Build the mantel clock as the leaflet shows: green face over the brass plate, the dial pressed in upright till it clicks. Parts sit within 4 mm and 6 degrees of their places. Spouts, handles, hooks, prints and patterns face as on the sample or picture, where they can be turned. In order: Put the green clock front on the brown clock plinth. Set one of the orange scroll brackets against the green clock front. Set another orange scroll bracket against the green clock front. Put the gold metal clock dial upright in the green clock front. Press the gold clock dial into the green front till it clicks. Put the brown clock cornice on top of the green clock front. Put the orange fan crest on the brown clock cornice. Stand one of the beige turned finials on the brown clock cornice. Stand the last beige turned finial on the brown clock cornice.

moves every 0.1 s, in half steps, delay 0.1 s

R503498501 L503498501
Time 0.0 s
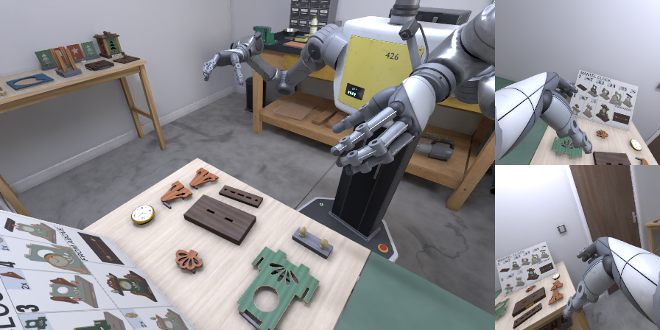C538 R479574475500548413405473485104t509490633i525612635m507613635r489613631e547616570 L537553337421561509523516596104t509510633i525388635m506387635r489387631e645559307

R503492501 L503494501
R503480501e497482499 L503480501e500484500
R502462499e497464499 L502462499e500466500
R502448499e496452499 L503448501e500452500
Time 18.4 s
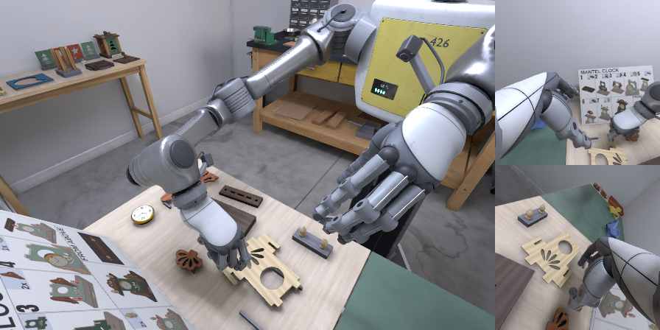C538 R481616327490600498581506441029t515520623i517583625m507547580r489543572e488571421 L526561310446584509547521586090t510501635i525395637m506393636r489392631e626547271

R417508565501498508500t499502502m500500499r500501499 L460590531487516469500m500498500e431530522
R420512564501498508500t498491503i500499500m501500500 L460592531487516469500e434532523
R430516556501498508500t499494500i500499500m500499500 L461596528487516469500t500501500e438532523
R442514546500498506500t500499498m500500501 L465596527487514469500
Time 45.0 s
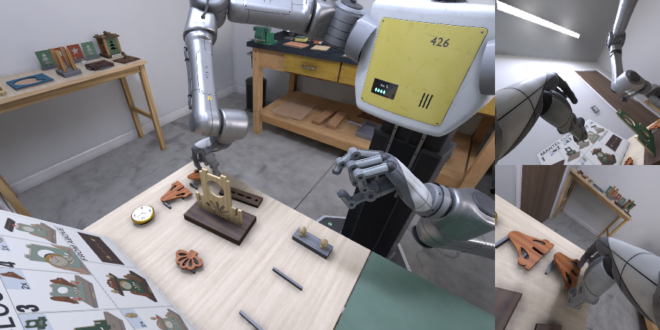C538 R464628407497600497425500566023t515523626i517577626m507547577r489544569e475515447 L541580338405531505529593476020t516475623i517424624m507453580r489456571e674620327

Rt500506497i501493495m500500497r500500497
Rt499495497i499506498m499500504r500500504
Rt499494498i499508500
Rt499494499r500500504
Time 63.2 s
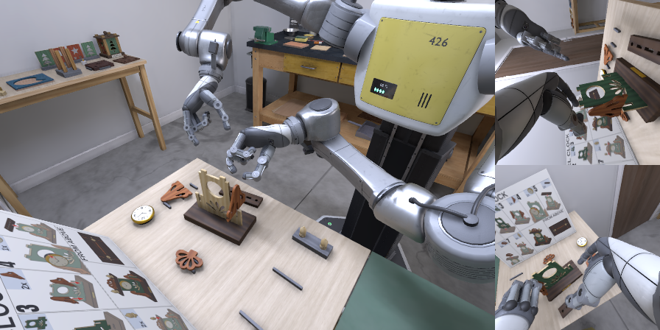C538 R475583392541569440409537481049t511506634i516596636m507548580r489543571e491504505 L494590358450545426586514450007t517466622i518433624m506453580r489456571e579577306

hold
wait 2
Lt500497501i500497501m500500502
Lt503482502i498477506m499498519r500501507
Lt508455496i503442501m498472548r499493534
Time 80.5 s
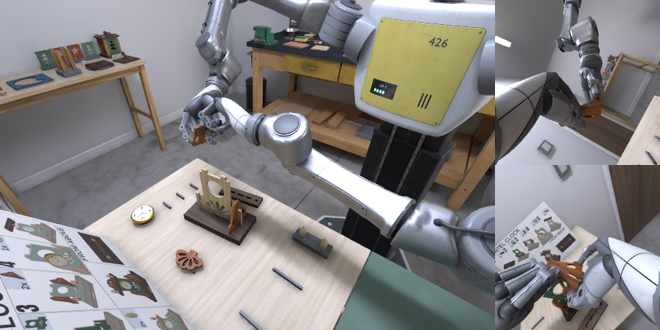C538 R472583391528546416406530485041t513513631i517593631m507548568r488547560e492506508 L473576383420557518530564429000t518457622i519441623m507453573r489456565e585576300

R503498501 Lt503476488m500500497r500499497
R502494506t500499502i500503502 Lt503476488m500500497r500499497
R501492508 Lt503476488m500499497
R499490515t499496502i500504503 L503498497498498501500t503476488r500499499
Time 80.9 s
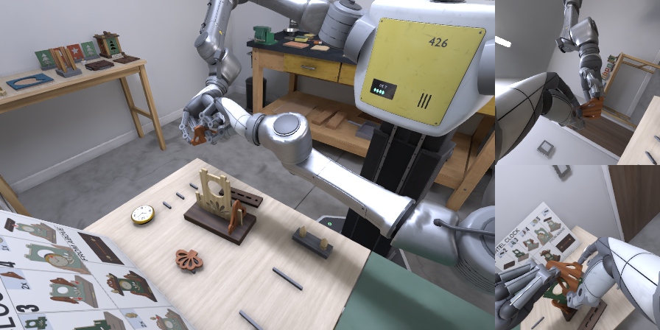C538 R471583392528546416406530485044t512512632i517595633m507548568r488547560e493506509 L473576383420557518529564429000t518457622i519441623m507453569r489455561e585576300

R495486523t499497501m500499502r500499502 L501500496498496501500t503476488m500499499r500498499
R493480528501500504500t500497501i500501502m500499506r500498505 L498502494494492500500t503476488
R491478529504498511500t500498500i500498500m500498508r501497507 L495506493487486498500t503476488
R490478527505496520500t500498500m500499508r501498507 L492510490480480496500t503476488
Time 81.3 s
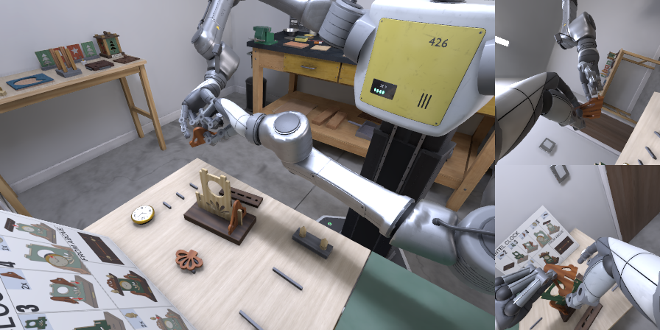C538 R469579397527547416405527485048t512508634i517597636m507547573r489544565e497503514 L472577382419558510534560427000t518457622i519441623m507452568r489453560e584575300

R489480523507494527500m500500506r500499505 L489516487477476495500t503476488
R490480520511492532500t500499500r500500504 L487518487475472496500t503476488
R489480517514490535500m500501502 L490520489473470497500t503476488
R491478516514490535500 L491522493473468497500t503477488
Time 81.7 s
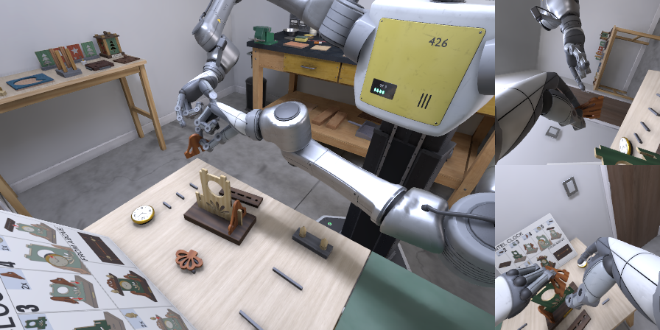C538 R466576402520558421402508481049t511507634i517596635m507547579r489544571e502503518 L469581378422560485549546426000t518457622i519441623m507452568r489453560e579572303

R490478514516488535500 L492524496473468497500t503477488e461486535
R494478513517488530500e510502511 L493524498473468497500t503476488
R495480510515488526500 L493526498475468496500t503476488
R498484507512488521500 L493530498475468494500t503476487
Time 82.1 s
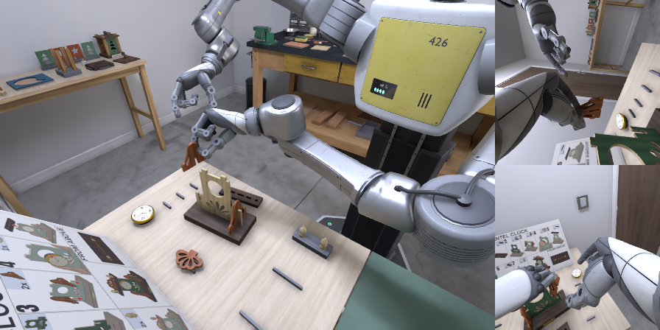C538 R464573405512571430405489472049t511507634i517596635m507547580r489544571e505503521 L467587376430557458566532432000t518457622i519441623m507452568r489453560e572570310

R499486503508492516500 L494530500475466494500t503476487
R502490499505496509500 L495532498477468495500t503476487
L497532497480470496500t503476488
L501532489484476497500t503476488
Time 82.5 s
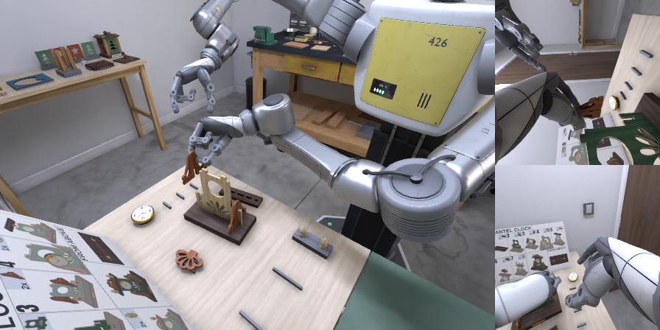C538 R463571405509574434407483468049t511507634i517596635m507547580r489544571e505503522 L466594375444551435581519445000t519457622i519441623m507452568r489453560e565572322

L506528485489482498500t503476488
L509522482493490498500t503476487e497504510
L510512486t503476487
L509506489t503476487
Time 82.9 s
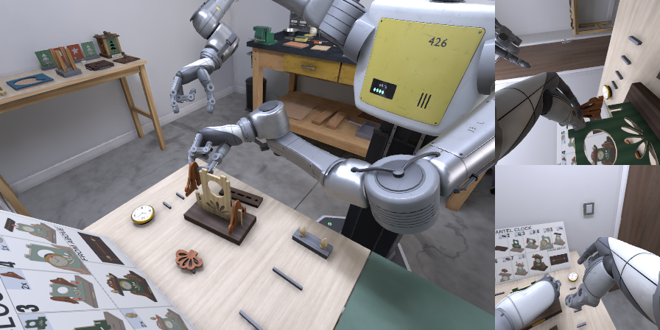C538 R463571405509574434407483468049t511507634i517596635m507547580r489544571e505503522 L467598371450547427586515451000t519457622i519441623m507452568r489453560e564573324

Lt503476488
Lt503476488
R503498501 Lt503476488
Lt503476487
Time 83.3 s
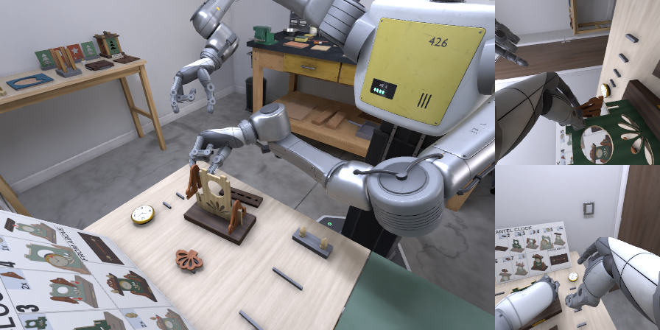C538 R463571405509574434407483468049t511507634i517596635m507547580r489544571e505503522 L467599371450548427586515451000t519457622i519441623m507452568r489453560e565574323

L504500501500498500500t503476487
L504502501t503476487
L506506500t503476488
L506508500498498501500t503476488
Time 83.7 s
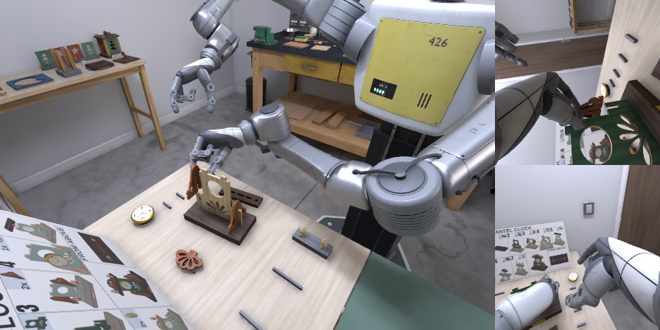C538 R463571405509574434407483468049t511507634i517596635m507547580r489544571e505503522 L467600371451548427586515452000t519457622i519441623m507452568r489453560e565574324

L506510500t503476488
L504508501t503476487
L504508499t503476487
L502508499t503476487
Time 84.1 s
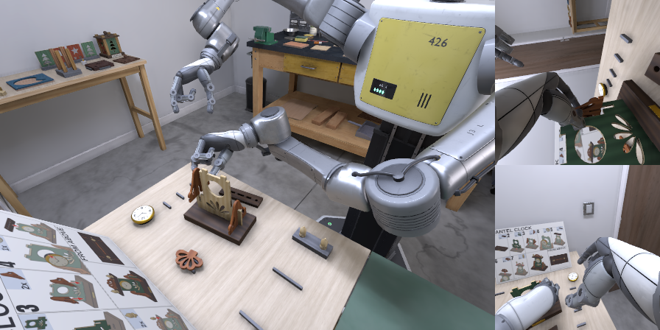C538 R463571405509574434407483468049t511507634i517596635m507547580r489544571e505503522 L468602371452547426587514452000t519457622i519441623m507452568r489453560e565576325

L502506499t503476488
Lt503476488i505521487
Lt503476488
Lt503476487
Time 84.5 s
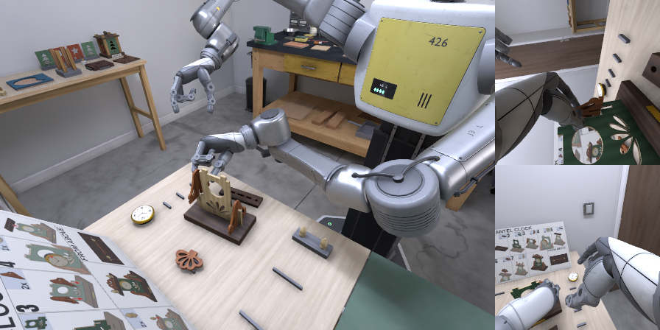C538 R463571405509574434407483468049t511507634i517596635m507547580r489544571e505503522 L468603371451547426587514452000t519456622i519441623m507452568r489453560e565576325

L504498499t503476487
Lt503476487
Lt503476487
Lt503476487
Lt503476487
L503498501500502500500t501488494i502512494
L504500499500506500500t500500499i500501500
L504500499500506500500t500501500i500499500
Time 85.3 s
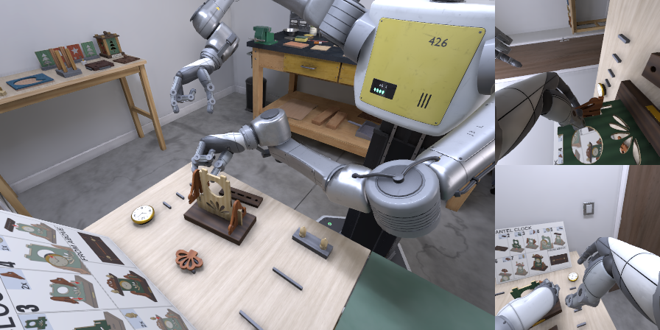C538 R463571405509574434407483468049t511507634i517596635m507547580r489544571e505503522 L468603371451547427586514451000t518457622i519441623m507452568r489453560e566576324

L504500499500504500500
L502500499500502500500t500501500i500499499
hold
Lt499505500i499495500m500500501
